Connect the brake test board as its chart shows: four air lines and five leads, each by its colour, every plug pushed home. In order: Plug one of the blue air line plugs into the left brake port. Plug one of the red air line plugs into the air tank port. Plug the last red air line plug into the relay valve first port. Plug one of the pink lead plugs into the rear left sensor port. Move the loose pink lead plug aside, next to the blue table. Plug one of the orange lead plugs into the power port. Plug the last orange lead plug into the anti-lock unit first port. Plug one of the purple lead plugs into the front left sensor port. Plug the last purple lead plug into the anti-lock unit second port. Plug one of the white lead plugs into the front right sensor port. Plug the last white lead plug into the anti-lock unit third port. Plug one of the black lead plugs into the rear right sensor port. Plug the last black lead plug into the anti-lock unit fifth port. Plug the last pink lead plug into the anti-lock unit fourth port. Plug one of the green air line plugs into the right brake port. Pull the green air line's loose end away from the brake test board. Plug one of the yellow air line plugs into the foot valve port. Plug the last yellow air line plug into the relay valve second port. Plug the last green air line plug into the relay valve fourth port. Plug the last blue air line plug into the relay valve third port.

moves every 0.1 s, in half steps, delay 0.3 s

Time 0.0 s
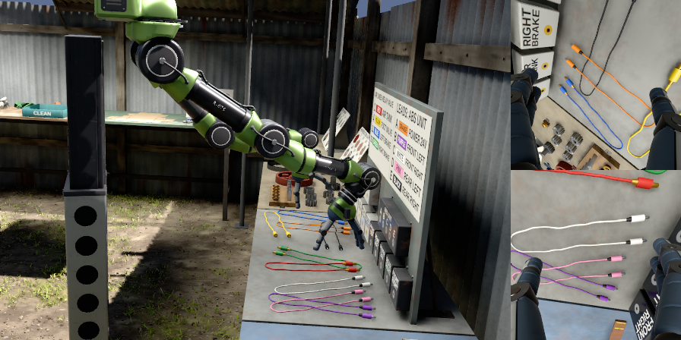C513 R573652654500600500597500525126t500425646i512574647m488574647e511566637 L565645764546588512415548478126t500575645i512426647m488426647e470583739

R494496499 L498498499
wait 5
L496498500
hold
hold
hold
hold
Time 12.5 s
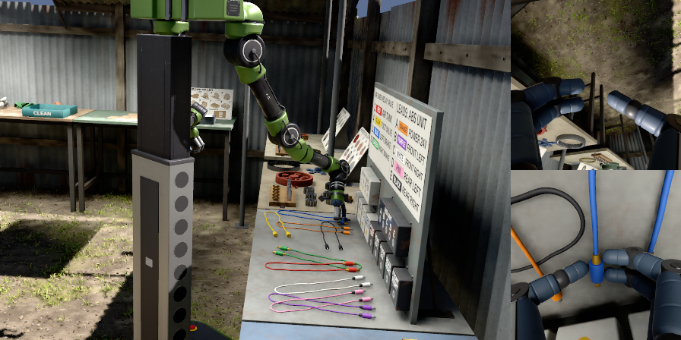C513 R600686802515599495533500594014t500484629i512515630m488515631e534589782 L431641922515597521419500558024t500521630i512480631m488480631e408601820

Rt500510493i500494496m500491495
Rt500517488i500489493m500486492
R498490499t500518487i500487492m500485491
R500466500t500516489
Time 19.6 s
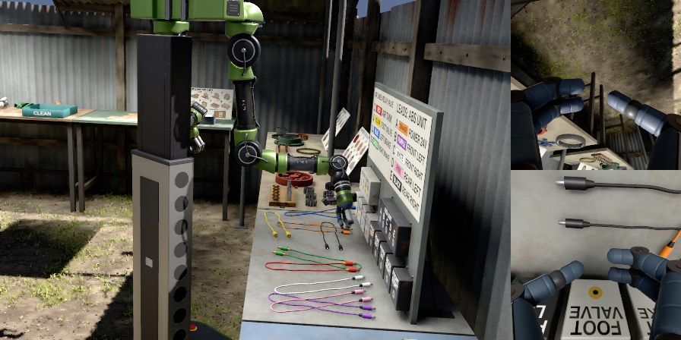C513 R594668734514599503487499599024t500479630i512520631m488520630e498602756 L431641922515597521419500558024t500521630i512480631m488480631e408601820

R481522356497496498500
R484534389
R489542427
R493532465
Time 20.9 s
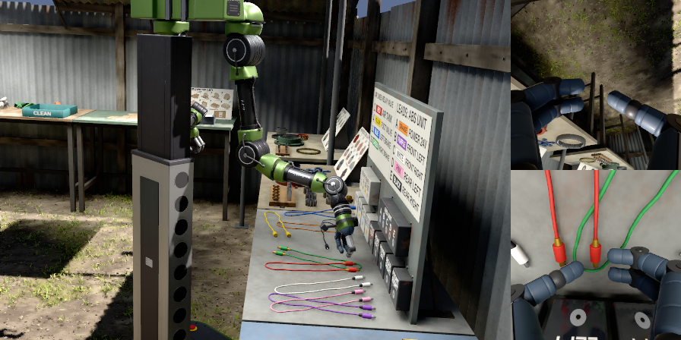C513 R588677692515599502483500599024t500479630i512520631m488520630e503602749 L431641922515597521419500558024t500521630i512480631m488480631e408601820

R504554500501504498500
R500538500
hold
R497504501500502500500
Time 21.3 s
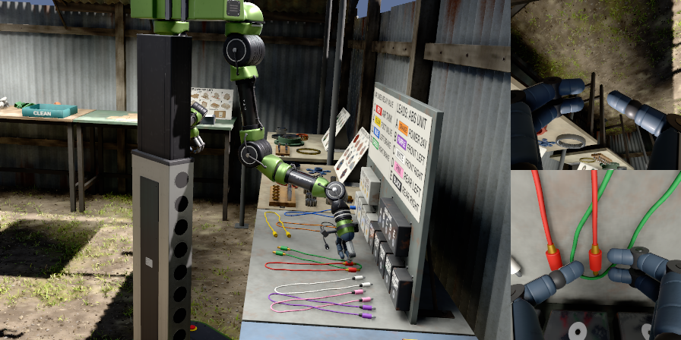C513 R589683692516599502486500599024t500479630i512520631m488520630e505601748 L431641922515597521419500558024t500521630i512480631m488480631e408601820

hold
hold
R498500499
Rt500505500i500495500m500495500
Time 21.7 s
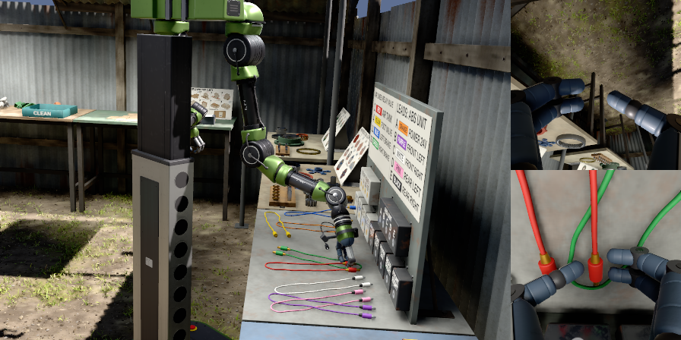C513 R590686693516599502487500599024t500479629i512520630m488520630e507601747 L431641922515597521419500558024t500521630i512480631m488480631e408601820

hold
Rt500505500i500495500m500495500
Rt500505500i500495500m500495500
Rt500505500i500495500m500495500
Rt500502500i500495500m500495500
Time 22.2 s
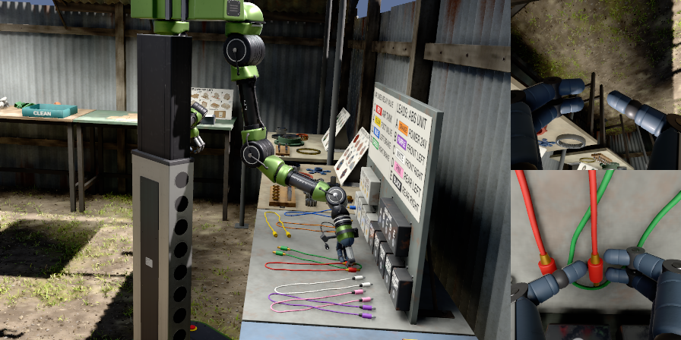C513 R590686692516599502487500599016t500483629i512516630m488516630e507601747 L431641922515597521419500558024t500521630i512480631m488480631e408601820

Rt500503498i500498499m500498499
Rt500511493i500493496m500492495
Rt500517487i500488492m500488492
Rt500518486i500487491m500486491
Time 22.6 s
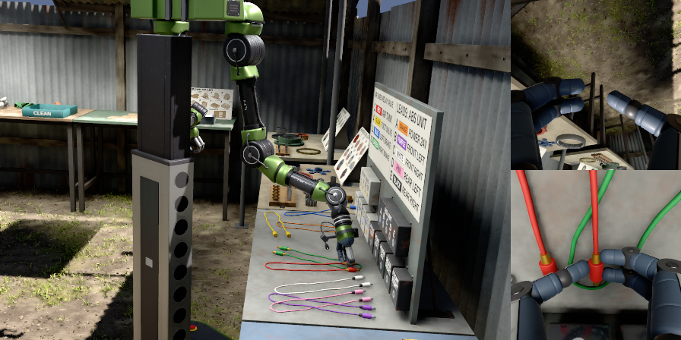C513 R590686692516599502487500599010t500485630i512512631m488513631e507601747 L431641922515597521419500558024t500521630i512480631m488480631e408601820

R498486499t500517488i500486492m500485492
R498460499
R497438501
R497428501
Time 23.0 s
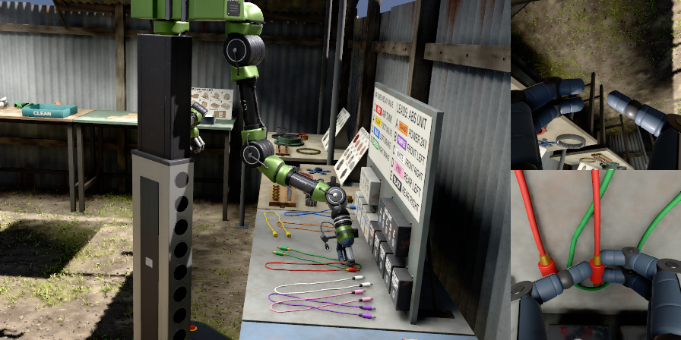C513 R590687692516599502487500599007t500488626i512512630m488513630e507601747 L431641922515597521419500558024t500521630i512480631m488480631e408601820

R497440501
R498464499
hold
hold
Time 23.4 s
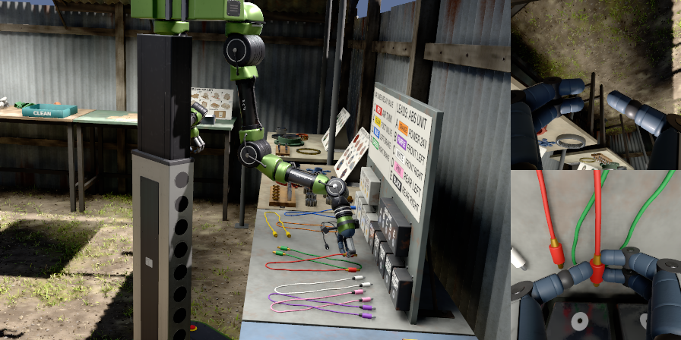C513 R590677692516599502487500599007t500489626i512512630m488513631e505601749 L431641922515597521419500558024t500521630i512480631m488480631e408601820

R498498499
hold
R496494500
R484472499
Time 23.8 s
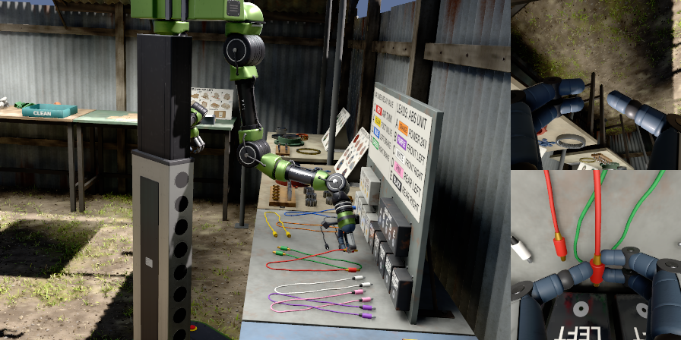C513 R590674692516599502487500599007t500489626i512512630m488513631e504602749 L431641922515597521419500558024t500521630i512480631m488480631e408601820

R471444498
R453408497
R440380498500502500500
R431362497
R428356498
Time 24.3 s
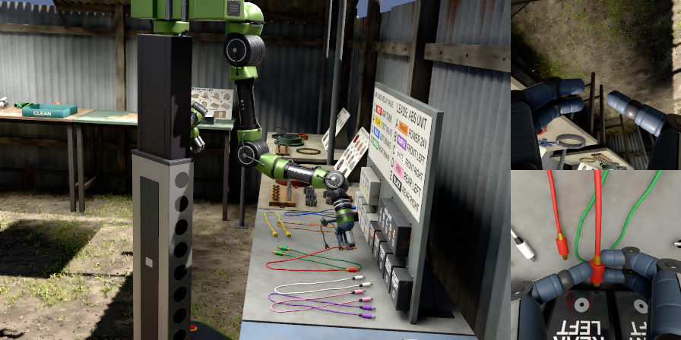C513 R588670692516599502487500599007t500489626i512512630m488513631e502602750 L431641922515597521419500558024t500521630i512480631m488480631e408601820

R427354500502502501500
R428354507
R436354524501502503500
R445360546501502503500
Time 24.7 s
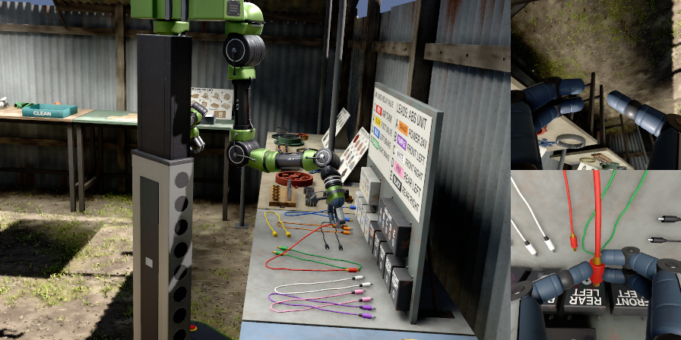C513 R577649692517599502488500599007t500489626i512512630m488513631e493603755 L431641922515597521419500558024t500521630i512480631m488480631e408601820

R467380583
R489408613502502501500
R513446638
R533478648502504501500
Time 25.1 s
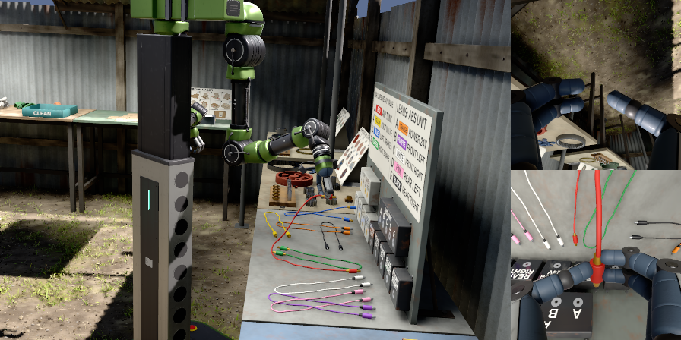C513 R566624695516599502489500599007t500489626i512512630m488513631e490603757 L431641922515597521419500558024t500521630i512480631m488480631e408601820

R547506652
R553526650
R555544647500502500500
R554558641
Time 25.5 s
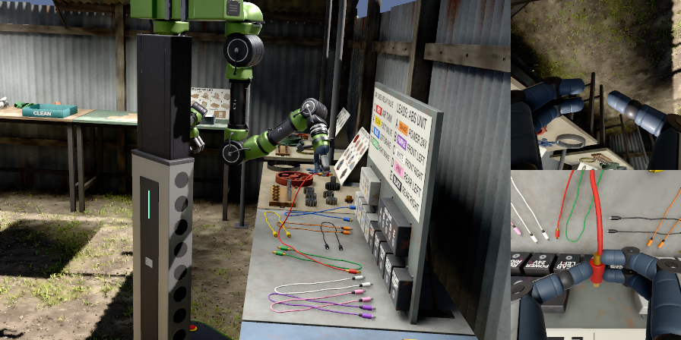C513 R567612716516599501491500600007t500489626i512512630m488513631e487603757 L431641922515597521419500558024t500521630i512480631m488480631e408601820

R549574637
R546588630503502499500
R545602622
R543612613503502499500
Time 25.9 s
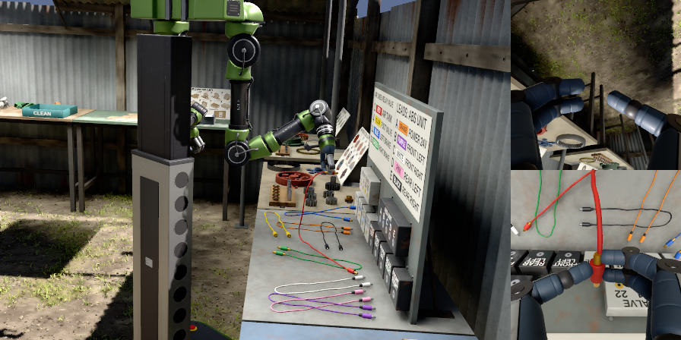C513 R576618741516599501492501600007t500489626i512512630m488513631e489603756 L431641922515597521419500558024t500521630i512480631m488480631e408601820

R541620605502502501500
R538626599
R540628595501502498500
R540630591501502498500
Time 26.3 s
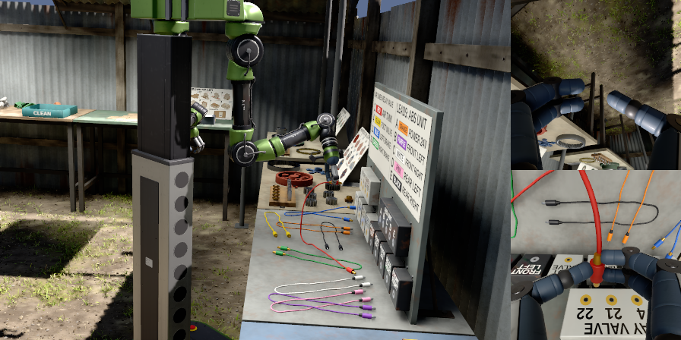C513 R584634762516599501493500600007t500489626i512512630m488513631e494603757 L431641922515597521419500558024t500521630i512480631m488480631e408601820

R548624586501502498500
R553614578
R558586555501502498500
R557556533
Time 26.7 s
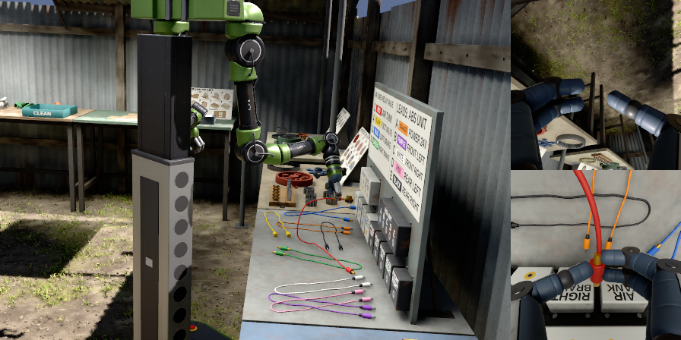C513 R591656779515599500495500600007t500489626i512512630m488513631e502602761 L431641922515597521419500558024t500521630i512480631m488480631e408601820

R541526514
hold
hold
hold
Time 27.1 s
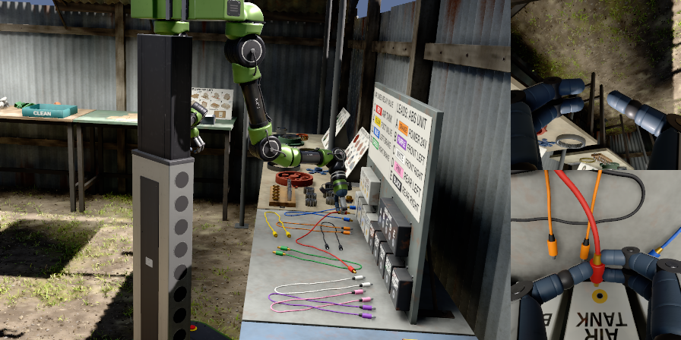C513 R601672789516599500496501600007t500489626i512512630m488513631e516599769 L431641922515597521419500558024t500521630i512480631m488480631e408601820

hold
hold
hold
hold
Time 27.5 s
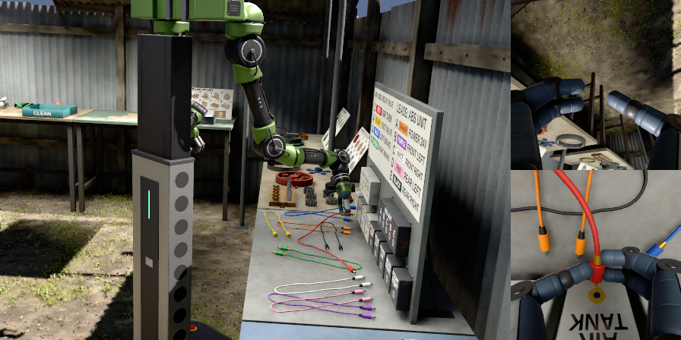C513 R604674790516599501496500600007t500489626i512512630m488513631e519598770 L431641922515597521419500558024t500521630i512480631m488480631e408601819

R510500499501498498500
R520500498502496497500
R524500499
R523500498
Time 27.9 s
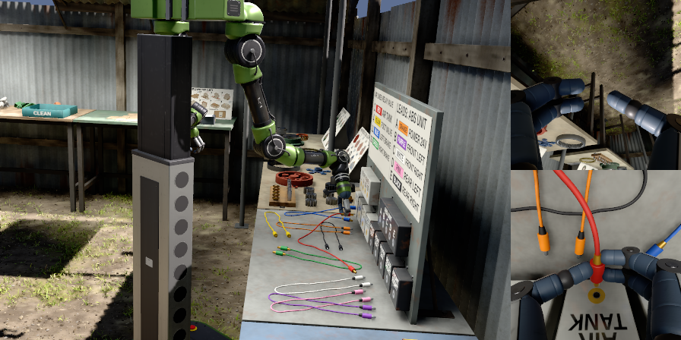C513 R604674790516599501496500600007t500489626i512512630m488513631e519598770 L431641922515597521419500558024t500521630i512480631m488480631e408601820

R520500498
R518498497
R518496497
R517496496
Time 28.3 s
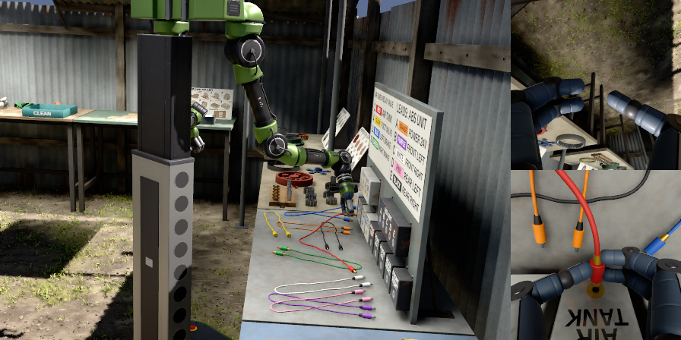C513 R607674790517599502494499600007t500489626i512512630m488513631e521597770 L431641922515597521419500558024t500521630i512480631m488480631e408601820

R520496498
R527498498
R529498499
R527496498
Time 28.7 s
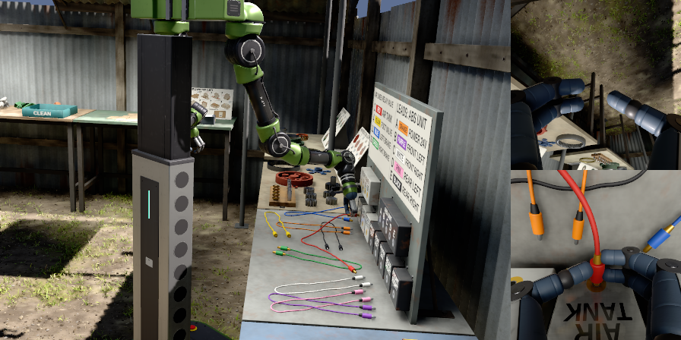C513 R610674789517599502494499600007t500489626i512512630m488513631e524595771 L431641922515597521419500558024t500521630i512480631m488480631e408601820

R526494500499500497500
R520494498
R517496499
R517500499
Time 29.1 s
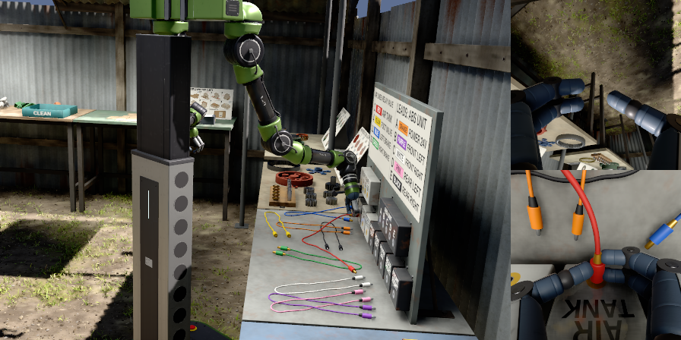C513 R613674789517599501494500600007t500489626i512512630m488513631e527594772 L431641922515597521419500558024t500521630i512480631m488480631e408601820

R510500499
R504498500
R500498500
R496498500
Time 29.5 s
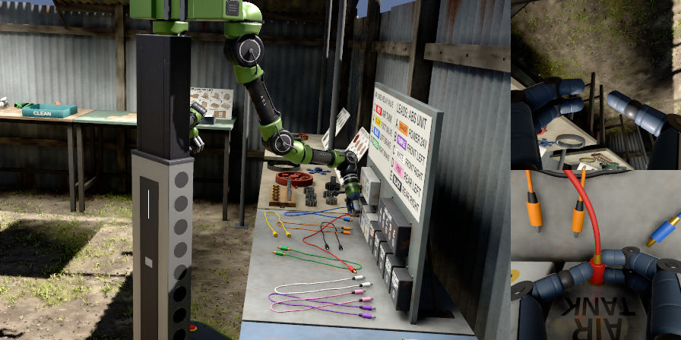C513 R613674789517598501494500600007t500489626i512512630m488513631e527594772 L431641922515597521419500558024t500521630i512480631m488480631e408601820

R496498500
hold
hold
Rt500515490m500485491
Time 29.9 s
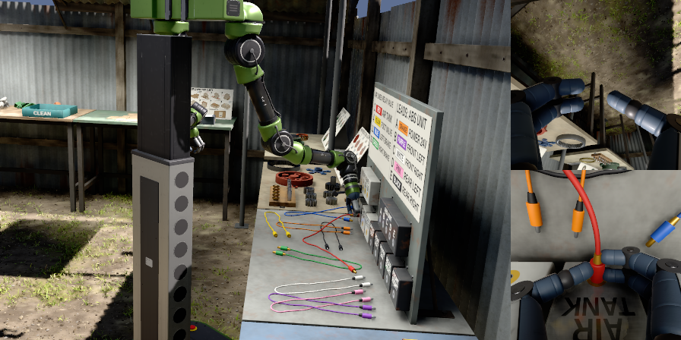C513 R613674789518598501494500600006t500489626i512512630m488513631e526594772 L431641922515597521419500558024t500521630i512480631m488480631e408601820

Rt500510494i500491494m500490493
Rt500499500i500500498m500499497
Rt500491503i500507500m500506500
Rt500490503i500508500m500507500
Rt500490504i500508501m500507501
Rt500496501i500503500m500503500
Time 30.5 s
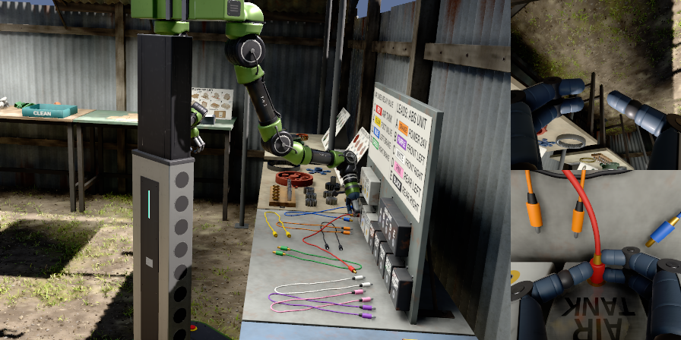C513 R613674789518598501494500600008t500488626i512513630m488514631e526595772 L431641922515597521419500558024t500521630i512480631m488480631e408601820

hold
R494496499i500499500
R478480498t500501500
R455460493500496500500
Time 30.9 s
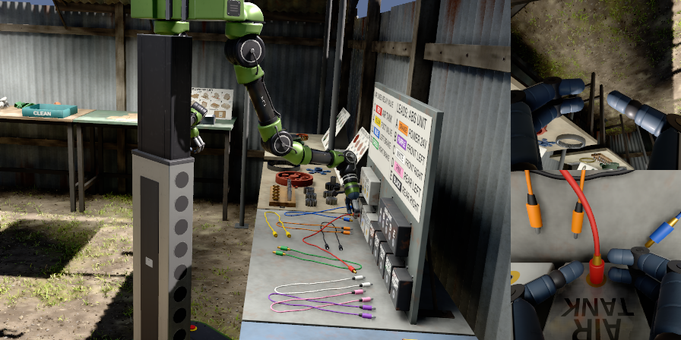C513 R612674789518598501494500600026t500478630i512521630m488521631e526595772 L431641922515597521419500558024t500521630i512480631m488480631e408601820

R429434482501482498500
R409414465500466496500
R398400448503454492500
R395394437503448492500
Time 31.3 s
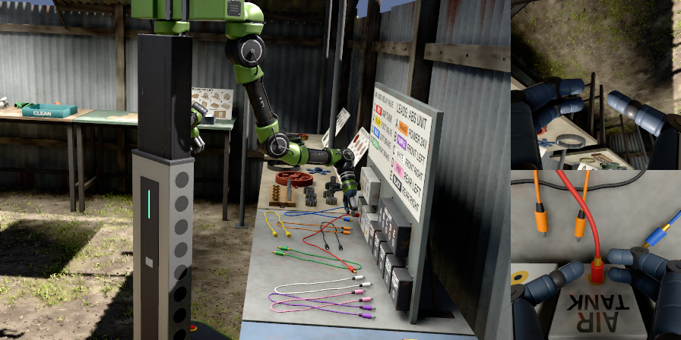C513 R608670789518598501492500600024t500479630i512520630m488520630e522596770 L431641922515597521419500558024t500521630i512480631m488480631e408601820

R398394432503448492500
R406400435503450492500
R422416444501458494500
R440436456501466494500
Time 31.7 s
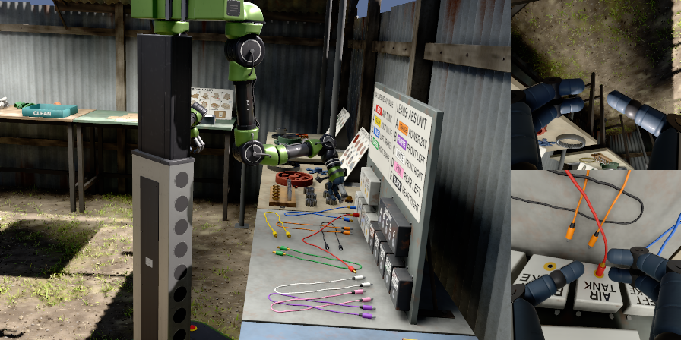C513 R592654781520598508467499594024t500479630i512520631m488520630e499602760 L431641922515597521419500558024t500521630i512480631m488480631e408601819

R463460472
R482480487501490498500
hold
hold
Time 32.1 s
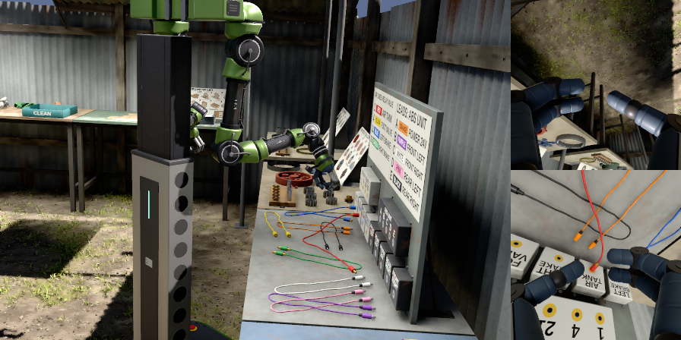C513 R579640772521597514445500584024t500479630i512520631m488520630e479602752 L431641922515597521419500558024t500521630i512480631m488480631e408601820

hold
hold
hold
hold
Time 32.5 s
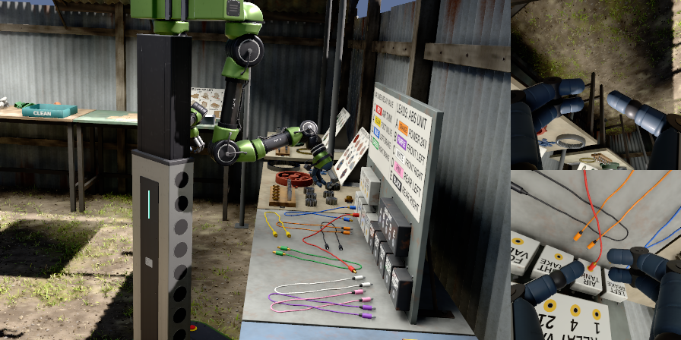C513 R578638772521597515443500582024t500479630i512520631m488520630e475601751 L431641922515597521419500558024t500521630i512480631m488480631e408601820

R498500496
hold
hold
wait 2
B500498496
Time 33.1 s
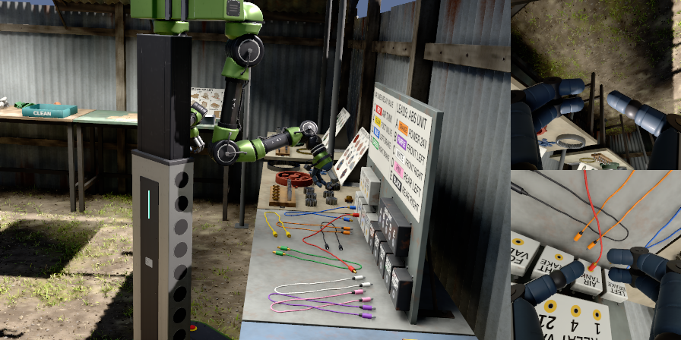C513 R578639771521597515443500582024t500479630i512520631m488520630e475601751 L431641922515597521419500558024t500521630i512480631m488480631e408601820

B499494490
B498489483
R500500496 B498484476
B498480468
B497476461
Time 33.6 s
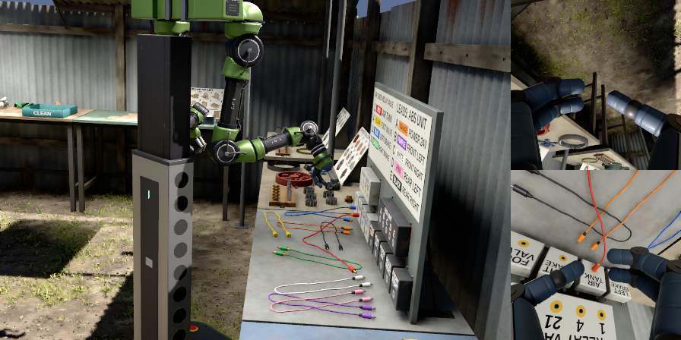C513 R578638768522597514445500583024t500479630i512520631m488520630e475601750 L434641921516597520420500560024t500521630i512480631m488480631e410601819

B495473455
B494469449
B494465443
B494462437
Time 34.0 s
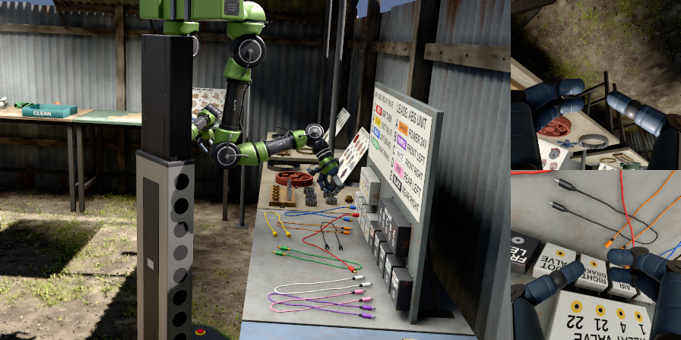C513 R581639746523597512454500589024t500479630i512520631m488520630e477601740 L454641913517597519426500568024t500521630i512480631m488480631e418601815

B493459433
B492457429
B491454425
B491453421
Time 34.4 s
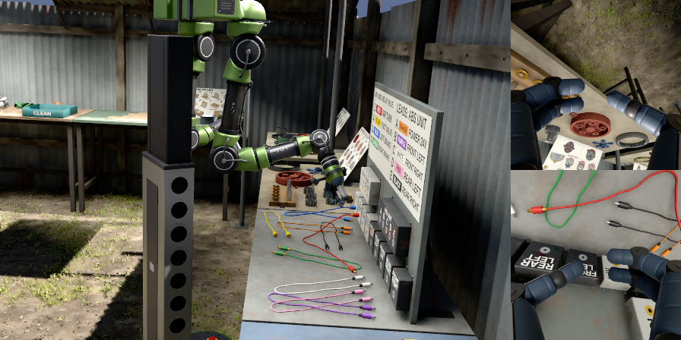C513 R581638708525597508470500595024t500479630i512520631m488520630e477601721 L485641895521597515439500580024t500521630i512480631m488480631e432601805

B491451419
B490450417
B490449416
B490449415
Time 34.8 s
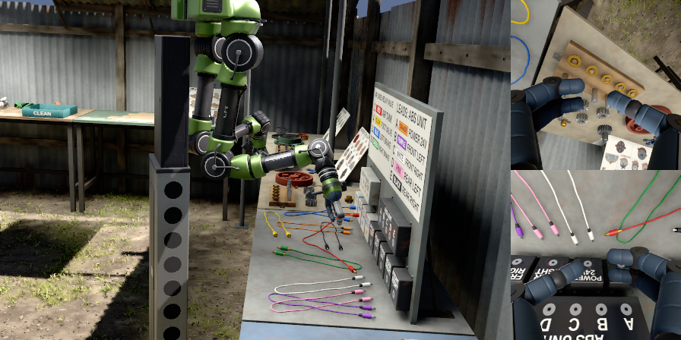C513 R572639660526597502492500600024t500479630i512520631m488520630e473601697 L520641864523597510459500591024t500521630i512480631m488480631e447601789

B490448415
B490448415
B490449416
B490451418
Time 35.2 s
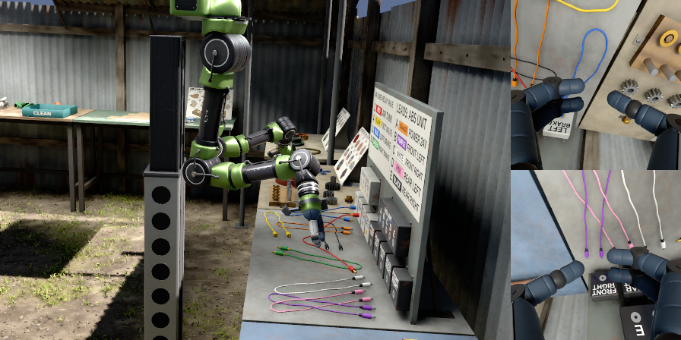C513 R548639611526597496518500598024t500479630i512520631m488520630e463601672 L550641821525597504483500599024t500521630i512480631m488480631e460601768

B490453421
B491454424
B492456428
B493459432
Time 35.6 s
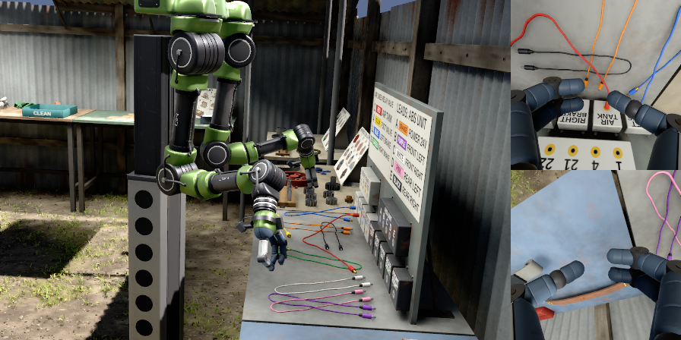C513 R514639570524597490541500591024t500479630i512520631m488520630e446601650 L567641773525597498508500600024t500521630i512480631m488480631e468601743

B493462437
B494464442
B495468448
B496472453
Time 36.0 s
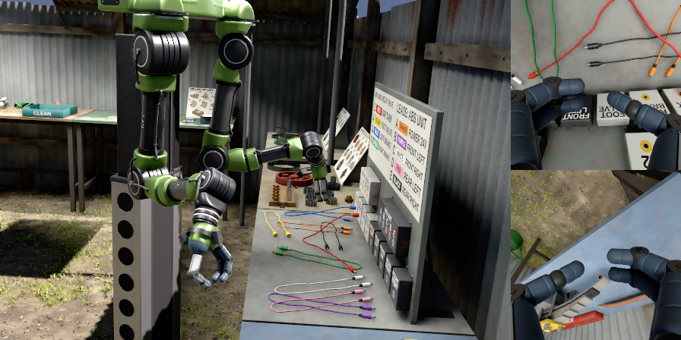C513 R477639543521597485560500580024t500479630i512520631m488520630e427601635 L572641730525597493529500596024t500521630i512480631m488480631e469601722

B496476460
B497479466
B498484474
B498488481
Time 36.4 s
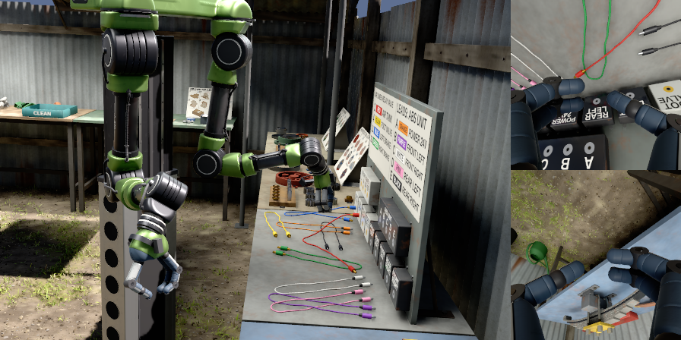C513 R448639529519597482571500570024t500479630i512520630m488520630e411601627 L570641699523597489543500590024t500521630i512480631m488480631e466601706

B499493488
hold
hold
hold
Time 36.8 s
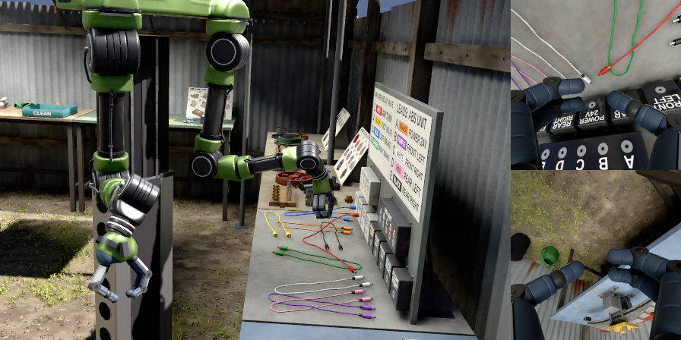C513 R433639523517597481576500565024t500479630i512520631m488520630e403601624 L567641684522597487550500587024t500521630i512480631m488480631e464601697

hold
hold
hold
L510514499502512501500
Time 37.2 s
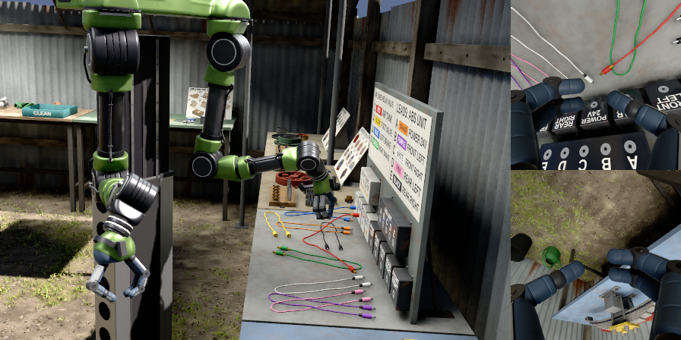C513 R433638524517597480576500565024t500479630i512520630m488520630e402601623 L568641684522597487550500587024t500521630i512480631m488480631e464601697

L526536500503526502500
L549562500504546505500
L564582500504558505500
L572596498506568506500
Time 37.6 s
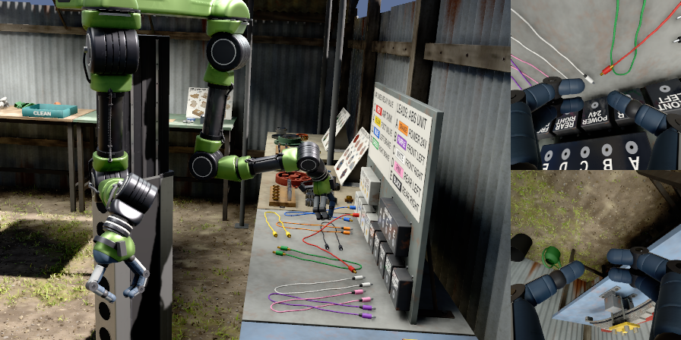C513 R432639523517597480576500564024t500479630i512520631m488520630e402601623 L569642684521597487553500585024t500521630i512480631m488480631e464601697

L575602497507574504500
L570604497508574503500
L560600497509566501500
L540584499506548499500
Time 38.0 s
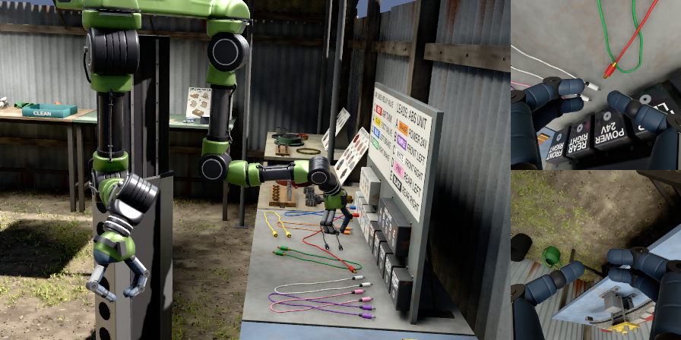C513 R433638524517597480576500565024t500479630i512520630m488520630e402601623 L579656683512598484578500562024t500521630i512480631m488480631e471602694

L523566500503528499500
L508540503
hold
hold
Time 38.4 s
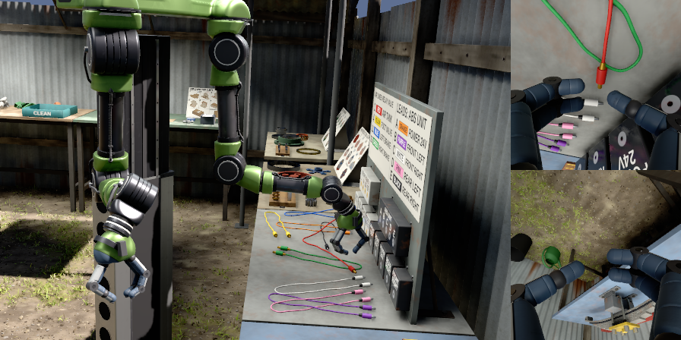C513 R433639523517597480576500565024t500479630i512520631m488520630e402601623 L589673682505599485595500530024t500521630i512480631m488480631e484603692

hold
L498498499
hold
L502504497
